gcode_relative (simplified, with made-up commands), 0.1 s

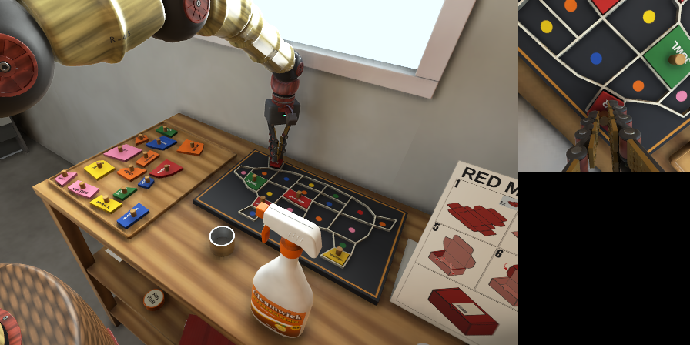R 809 177 920, 1 0 -100, -89 46 -1, 10. Base. Camera 216 -310 1450, 57 54 -63, 72 -69 6

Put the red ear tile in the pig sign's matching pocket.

G91 G1 X-0.8 Y-0.3 Z-2.1 A-0.1 B0.0 C-0.5 S0.0
